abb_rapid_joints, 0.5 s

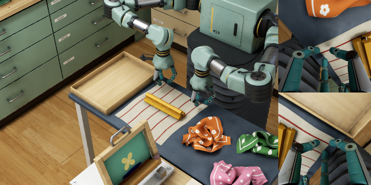R joints 94 40 -102 137 -125 98 67, 337 -153 33, 0 0 -100, -100 0 0, 31, tips 0 -24 147, 20 12 146, -20 12 147. L joints 90 23 -97 129 -126 101 75, 340 56 33, 0 0 -100, 100 0 0, 31, tips 0 24 146, 20 -12 146, -21 -12 147. Torso joints 298. Base. Camera 1497 855 1324, -53 -53 -66, -68 73 -5
T_ROB_R: MoveAbsJ [93.5,39.9,-101.9,137.1,-125.0,97.7,67.5], vmax, fine, tool0;
T_ROB_R: g_MoveTo 31.4;
T_ROB_R: Set_thumb [0.0,-24.0,146.7];
T_ROB_R: Set_index [20.4,11.6,146.3];
T_ROB_R: Set_middle [-20.5,11.7,146.7];
T_ROB_L: MoveAbsJ [90.2,22.7,-97.2,129.4,-125.9,101.4,75.3], vmax, fine, tool0;
T_ROB_L: g_MoveTo 31.2;
T_ROB_L: Set_thumb [0.0,23.6,146.5];
T_ROB_L: Set_index [20.4,-11.6,146.4];
T_ROB_L: Set_middle [-20.6,-11.8,146.7];
Set_torso [298.2];
Set_base [0.0,0.0,0.0];

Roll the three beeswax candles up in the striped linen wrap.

T_ROB_R: MoveAbsJ [91.8,39.6,-103.1,136.8,-127.2,96.9,68.1], vmax, fine, tool0;
T_ROB_R: g_MoveTo 32.0;
T_ROB_R: Set_thumb [0.0,-24.3,146.8];
T_ROB_R: Set_index [20.7,11.6,146.4];
T_ROB_R: Set_middle [-21.0,11.8,146.6];
T_ROB_L: MoveAbsJ [88.7,22.5,-98.6,128.9,-127.7,100.6,75.7], vmax, fine, tool0;
T_ROB_L: g_MoveTo 31.5;
T_ROB_L: Set_thumb [0.0,23.7,146.5];
T_ROB_L: Set_index [20.6,-11.8,146.3];
T_ROB_L: Set_middle [-20.7,-12.1,146.3];
Set_base [0.0,-0.1,0.0];
